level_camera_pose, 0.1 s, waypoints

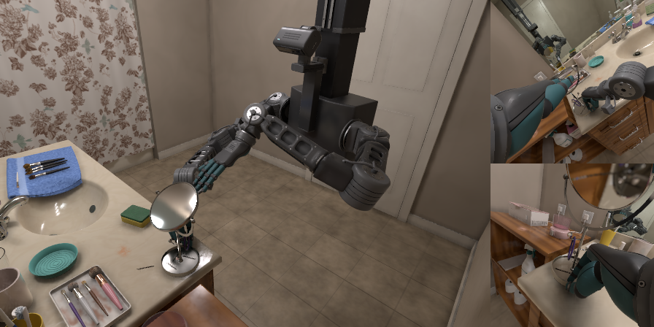R -167 673 678, 24 90 -36, -38 -26 -89, 0, tips 15 39 123, 16 53 125, 6 45 63, -10 43 55. L -57 489 759, -7 100 -7, 73 10 68, 30, tips 56 -104 75, 27 -144 97, 4 -154 102, -17 -145 97. Base. Camera 690, 1 48 87, 100 -2 0
R458668419524590464462474411000t500500500i500500500m500500500r500500500 L486622440493600493573510568030t500500500i500500500m500500500r500500500 B500500500

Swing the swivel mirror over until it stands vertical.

R459669420524590464462475411001t501511496i502486494r500499500 L478618433495600495573507568030t501500499m500501500
